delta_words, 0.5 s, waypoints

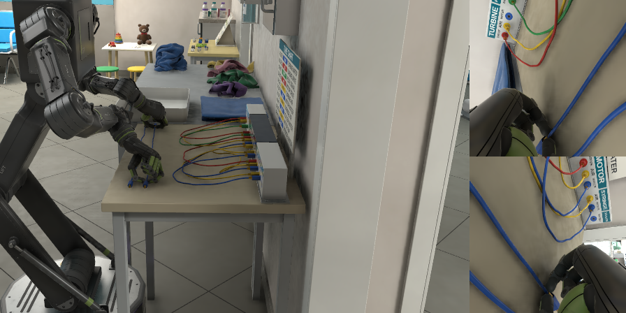R -235 597 1373, 3 83 -55, 100 0 5, 0, tips 18 36 105, 19 55 107, 7 45 62, -10 43 56, -22 42 50. L -287 597 1928, -6 85 53, -100 0 -10, 0, tips 18 -36 106, 19 -55 107, 7 -45 63, -10 -43 56, -22 -42 51. Base. Camera 597, 1 34 94, 100 -3 0

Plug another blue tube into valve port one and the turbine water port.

R right 25 up 11 away 13 tipnear 5 ccw 14 tipleft 1t500503499i500496499m500500500r500500500l500500501 L right 14 up 12 tipaway 5 cw 5 tipleft 1t500498499i500502499m500501503r500501503l501501502
